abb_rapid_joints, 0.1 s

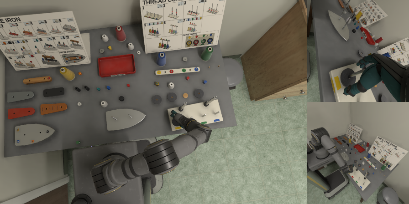R joints 76 44 0 103 44 55 -141, 242 -323 53, 0 0 -100, 84 54 0, 69, tips 13 0 105, 18 79 105, 4 83 105. Torso joints 596. Base. Camera 152 -180 1095, 19 -3 -98, -15 -99 0
MoveAbsJ [75.8,43.5,0.3,103.5,44.0,55.3,-141.2], vmax, fine, tool0;
g_MoveTo 68.6;
Set_thumb [12.6,-0.4,104.6];
Set_index [18.0,78.6,105.3];
Set_middle [3.5,83.0,105.3];
Set_torso [596.1];
Set_base [0.0,0.0,0.0];

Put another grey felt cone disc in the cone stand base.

MoveAbsJ [74.7,32.3,-1.2,106.7,42.1,60.5,-133.6], vmax, fine, tool0;
g_MoveTo 69.9;
Set_thumb [12.8,-1.8,104.6];
Set_index [18.0,80.1,105.3];
Set_middle [3.5,81.0,105.3];
Set_base [-0.2,0.0,0.0];
